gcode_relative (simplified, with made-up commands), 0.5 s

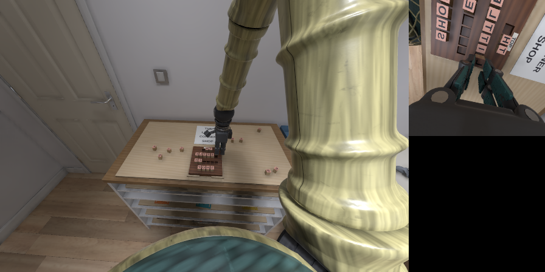R 560 -294 87, -1 1 -100, 90 -43 -1, 19. Head -22 41. Camera 128 -32 620, 70 -28 -66, -37 -93 0

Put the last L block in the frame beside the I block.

G91 G1 X-0.3 Y0.4 Z-16.5 A0.0 B0.0 C0.0 S0.0
